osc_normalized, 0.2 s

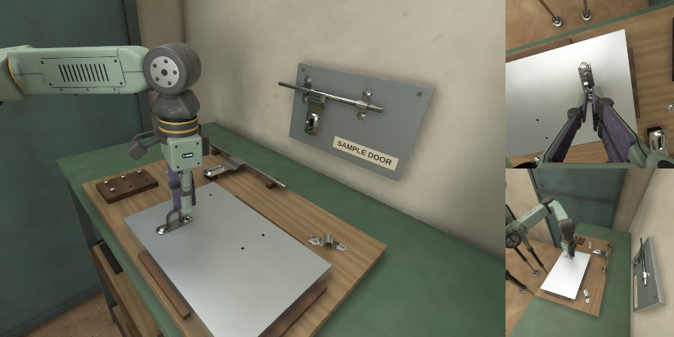R 597 105 86, 0 -1 -100, 17 98 -1, 7. Camera 423 -295 406, 56 66 -49, 78 -62 6

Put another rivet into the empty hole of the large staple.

[0.001, -0.001, -0.036, 0.000, 0.000, 0.000, 1.00]
